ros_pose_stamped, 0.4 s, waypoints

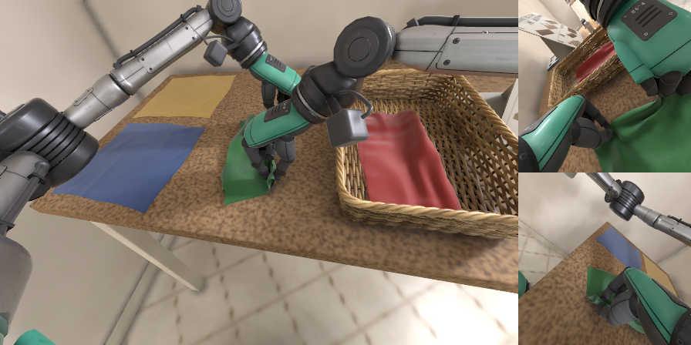R 464 141 821, -2 8 -100, -15 99 8, 0, tips 14 34 124, 18 48 124, 7 45 63, -10 43 56, -22 42 51. L 613 162 822, -1 8 -100, -15 98 8, 0, tips 15 -39 125, 16 -53 126, 6 -45 63, -10 -43 56, -22 -42 51. Base. Head 22 28. Camera 243 34 1095, 59 33 -74, 35 -93 -14
right_pose: {position: {x: 0.4640, y: 0.1407, z: 0.8208}, orientation: {x: 0.073, y: -0.997, z: -0.039, w: 0.006}}
right_gripper: {position: 0.0000}
right_thumb: {thumb_x: 0.0142, thumb_y: 0.0341, thumb_z: 0.1241}
right_index: {index_x: 0.0180, index_y: 0.0480, index_z: 0.1244}
right_middle: {middle_x: 0.0067, middle_y: 0.0447, middle_z: 0.0632}
right_ring: {ring_x: -0.0097, ring_y: 0.0426, ring_z: 0.0559}
right_little: {little_x: -0.0219, little_y: 0.0419, little_z: 0.0511}
left_pose: {position: {x: 0.6127, y: 0.1618, z: 0.8224}, orientation: {x: 0.076, y: -0.996, z: -0.042, w: 0.001}}
left_gripper: {position: 0.0000}
left_thumb: {thumb_x: 0.0146, thumb_y: -0.0387, thumb_z: 0.1251}
left_index: {index_x: 0.0163, index_y: -0.0530, index_z: 0.1260}
left_middle: {middle_x: 0.0062, middle_y: -0.0449, middle_z: 0.0631}
left_ring: {ring_x: -0.0099, ring_y: -0.0427, ring_z: 0.0562}
left_little: {little_x: -0.0218, little_y: -0.0416, little_z: 0.0511}
base: {forward: 0.0000, left: 0.0000, turn_left: 0.000}
head: {pan: 0.386, tilt: 0.488}

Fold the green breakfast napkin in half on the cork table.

right_pose: {position: {x: 0.4638, y: 0.1414, z: 0.8213}, orientation: {x: 0.073, y: -0.996, z: -0.044, w: 0.005}}
right_gripper: {position: 0.0149}
right_thumb: {thumb_x: 0.0150, thumb_y: 0.0260, thumb_z: 0.1245}
right_index: {index_x: 0.0147, index_y: 0.0682, index_z: 0.1256}
right_middle: {middle_x: 0.0062, middle_y: 0.0431, middle_z: 0.0736}
right_ring: {ring_x: -0.0097, ring_y: 0.0408, ring_z: 0.0626}
right_little: {little_x: -0.0210, little_y: 0.0391, little_z: 0.0588}
left_pose: {position: {x: 0.6130, y: 0.1619, z: 0.8231}, orientation: {x: 0.076, y: -0.996, z: -0.042, w: 0.001}}
left_gripper: {position: 0.0164}
left_thumb: {thumb_x: 0.0149, thumb_y: -0.0256, thumb_z: 0.1241}
left_index: {index_x: 0.0146, index_y: -0.0687, index_z: 0.1251}
left_middle: {middle_x: 0.0062, middle_y: -0.0434, middle_z: 0.0735}
left_ring: {ring_x: -0.0099, ring_y: -0.0400, ring_z: 0.0645}
left_little: {little_x: -0.0208, little_y: -0.0396, little_z: 0.0585}
base: {forward: -0.0002, left: -0.0002, turn_left: 0.000}
head: {pan: 0.385, tilt: 0.488}
